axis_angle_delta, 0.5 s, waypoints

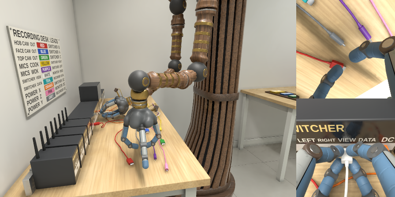R 676 3 53, 93 1 -36, -25 -70 -67, 17, tips 0 -18 179, 17 -2 179, -2 19 179, -18 1 178. L 474 510 53, 0 0 -100, -100 2 0, 23, tips 0 22 163, 146 0 157, 0 -22 163, -146 0 158. Base. Camera 535 1170 436, -14 -96 -25, -99 15 -3

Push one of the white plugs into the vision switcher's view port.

right position: 0.3 -0.1 -0.1; rotation: -0.01 -0.71 -0.71 0.7; gripper: 0.2; thumb: 0.0 0.5 -0.2; index: -0.7 0.2 -0.3; middle: 0.2 -0.7 -0.3; ring: 0.6 -0.1 -0.2
left position: 0.0 0.0 0.0; gripper: 2.4; thumb: 0.0 0.0 0.0; index: 0.0 0.0 0.0; middle: 0.0 0.0 0.0; ring: 0.0 0.0 0.0
base: 0.0 0.0 0.0
